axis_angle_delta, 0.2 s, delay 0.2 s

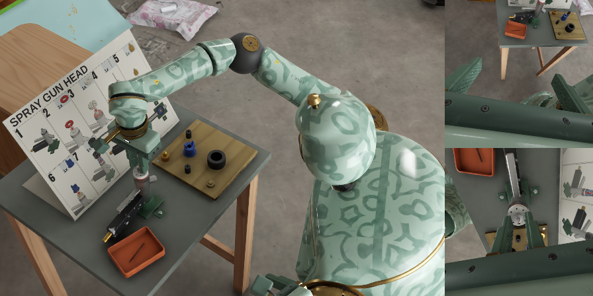R 604 -64 159, 0 0 -100, 96 -29 0, 20. L 276 272 317, 61 -45 -65, -59 -80 -1, 110. Base. Camera 213 651 1125, 17 -64 -75, -96 -27 1

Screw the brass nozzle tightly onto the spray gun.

right position: 0.0 -0.2 2.2; rotation: -0.01 0.01 1.00 1.7
left position: 0.0 0.0 0.0
base: 0.0 0.0 0.0
